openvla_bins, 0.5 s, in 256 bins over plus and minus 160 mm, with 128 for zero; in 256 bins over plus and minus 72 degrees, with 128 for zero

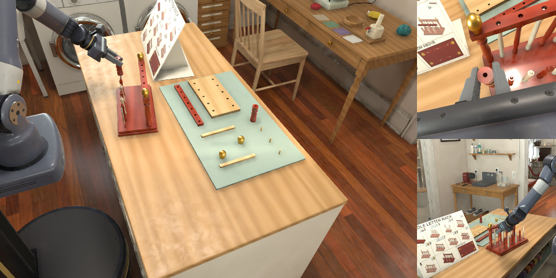R -355 -310 1312, 68 40 61, 20 70 -69, 22. Base. Camera 891, 4 -70 -71

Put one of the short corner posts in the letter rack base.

128 132 132 128 128 128 1 128 128 128
